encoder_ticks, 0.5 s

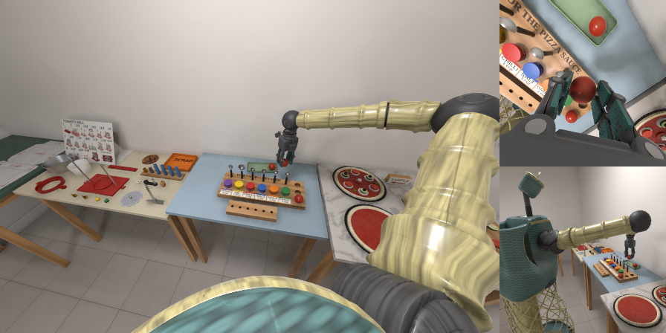R joints 129 66 38 106 -80 -71 35, 680 -486 177, 1 0 -100, -6 -100 0, 44. Torso joints 704. Base. Head -24 41. Camera 127 -36 741, 69 -31 -66, -41 -91 0
3518,2800,2477,3251,1139,1239,2442,44,704,0,0,2048,1774,2518

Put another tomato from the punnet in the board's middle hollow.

3588,2968,2412,3380,1022,1186,2708,43,704,0,0,2048,1775,2517
